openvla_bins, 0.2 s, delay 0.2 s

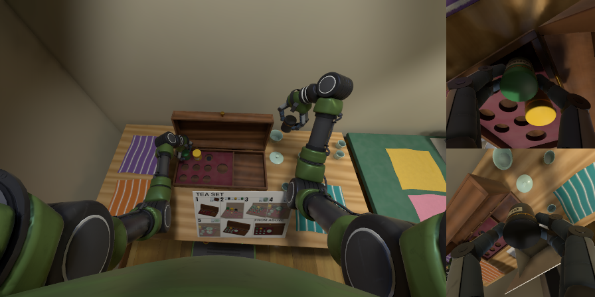R 276 -112 744, 0 49 87, 75 57 -33, 40, tips 0 -29 145, 12 29 146, -12 28 147. L -216 30 1026, 0 49 87, 61 -69 39, 41, tips 0 28 145, 12 -29 146, -12 -29 146. Base. Head 3 60. Camera 963, 0 -49 -87

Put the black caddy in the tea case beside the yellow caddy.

128 128 128 128 128 128 52 128 128 128 128 128 128 128 128 128 128 128 128 128 128 128 86 128 133 129 128 124 128 128 123 128 128 128 128 128 128
